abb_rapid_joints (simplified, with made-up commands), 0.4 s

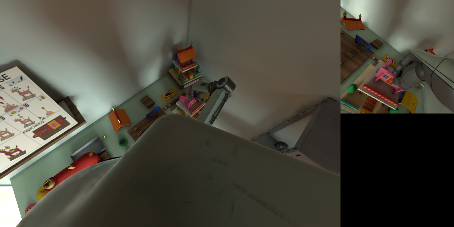R joints 100 31 80 40 -97 -67, 114 -603 196, 6 -3 -100, 92 -39 7, 0, tips 19 46 148, 30 64 149, 8 65 149, -14 52 67. Torso joints 675. Base. Head -66 61. Camera 57 -60 909, 20 -44 -87, -91 -41 0
MoveAbsJ [100.0,31.0,79.7,39.9,-97.2,-67.3], v10, fine, tool0;
g_MoveTo 0.0;
Set_thumb [19.4,46.3,147.8];
Set_index [30.3,64.3,149.5];
Set_middle [8.3,64.7,149.0];
Set_ring [-13.8,52.0,67.0];
Set_torso [674.7];
Set_base [0.0,0.0,0.0];
Set_head [-66.0,60.9];

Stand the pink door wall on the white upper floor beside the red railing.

MoveAbsJ [100.0,30.5,78.9,39.8,-96.1,-68.1], v30, fine, tool0;
Set_thumb [21.4,58.9,143.6];
Set_index [28.8,57.5,146.7];
Set_middle [7.5,59.1,146.2];
Set_ring [-13.7,52.0,66.9];
